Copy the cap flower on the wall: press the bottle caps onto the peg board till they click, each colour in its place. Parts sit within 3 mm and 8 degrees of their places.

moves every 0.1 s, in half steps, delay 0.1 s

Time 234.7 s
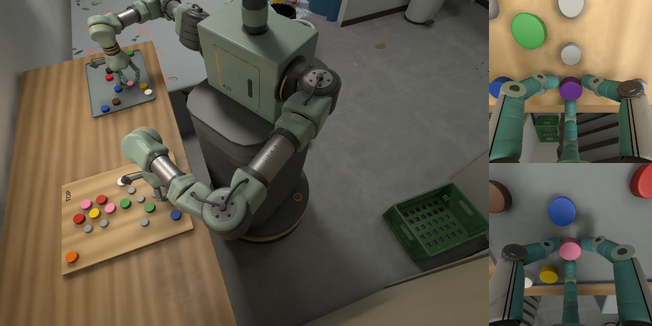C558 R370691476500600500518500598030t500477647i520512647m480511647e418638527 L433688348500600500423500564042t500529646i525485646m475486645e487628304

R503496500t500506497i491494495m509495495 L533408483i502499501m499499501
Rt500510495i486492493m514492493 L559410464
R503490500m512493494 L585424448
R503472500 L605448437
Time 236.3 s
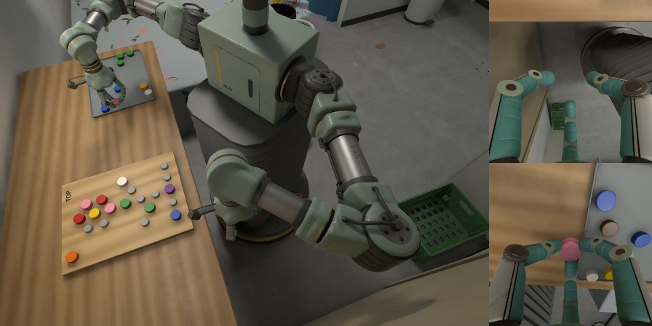C558 R372677429500600501503499600026t500479646i518510646m482510646e382613495 L492664311499600500423499564048t500532646i528484647m473484647e560612287

R509498352497486500500 L522496488
R507498353497486500500
R508498350497486500500
R508498350497486500500
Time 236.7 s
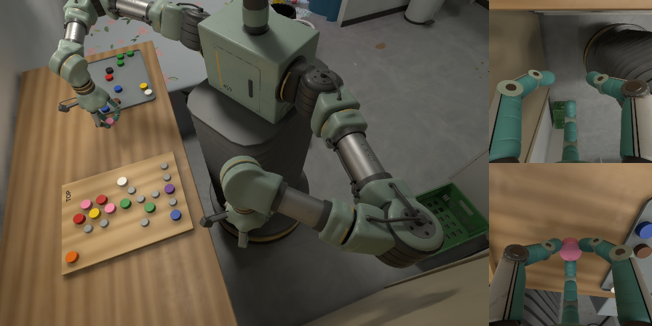C558 R373677405500600501495499600026t500479646i518510646m482510646e373604470 L496664308500600500423500564048t500532646i528484647m473484647e563612288

R509498352499486501500
R509498352499486501500
R509498352500486500500
R509498352499486499500
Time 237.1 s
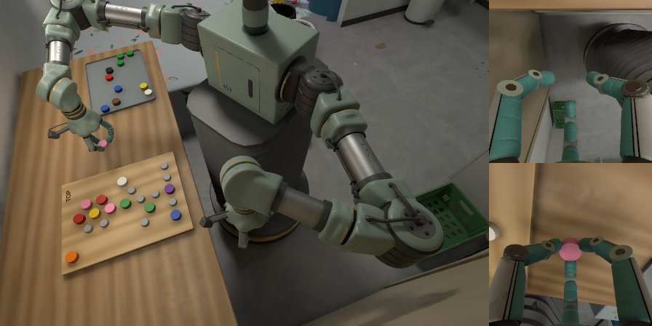C558 R374677380500600501487499599026t500479646i518510646m482510646e370601445 L496664308500600500423500564048t500532646i528484647m473484647e563612288

R507496353497484500500
R507498353499484501500
R509496355499486501500
R507498353499486501500
